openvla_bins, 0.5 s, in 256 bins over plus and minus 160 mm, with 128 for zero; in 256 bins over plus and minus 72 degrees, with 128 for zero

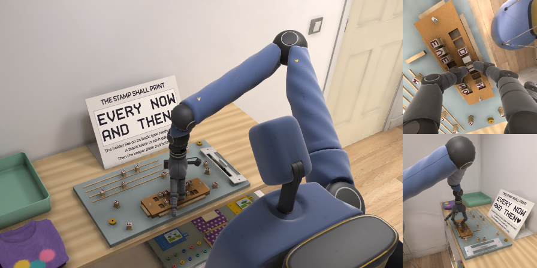R -92 219 1773, -5 81 58, 8 58 -81, 64, tips 0 -16 177, 15 16 178, -15 126 155. Base. Camera 1310, 6 -80 -60

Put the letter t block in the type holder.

128 131 130 128 128 128 83 128 128 128 128 128 128 128 128 128 128 128 128
